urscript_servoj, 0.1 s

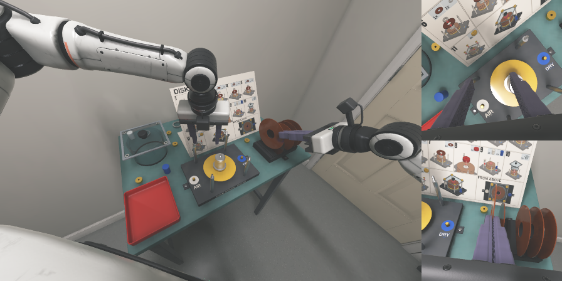R joints 51 53 -49 109 67 -51 4, 584 -143 1019, 60 54 -59, 67 -74 0, 1. L joints 115 30 -110 107 93 -76 87, 484 125 1022, 26 6 -96, 21 -98 0, 65. Torso joints 396. Base. Head 15 45. Camera 149 21 1368, 69 18 -71, 25 -97 0
servoj([0.8885, 0.9235, -0.8581, 1.9086, 1.1735, -0.8816, 0.0771]) # right
rq_move(253) # right
servoj([2.0065, 0.5309, -1.9247, 1.8739, 1.6235, -1.3312, 1.5142]) # left
rq_move(125) # left
set_torso([0.396])
set_base([0.000, 0.000, 0.0000])
set_head([0.2545, 0.7833])

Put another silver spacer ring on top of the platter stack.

servoj([0.8402, 0.9944, -0.7836, 2.0053, 1.1658, -0.7564, 0.0904]) # right
rq_move(255) # right
servoj([2.0108, 0.5630, -1.9380, 1.8834, 1.6166, -1.3267, 1.4919]) # left
set_torso([0.397])
set_base([0.000, 0.000, -0.0003])
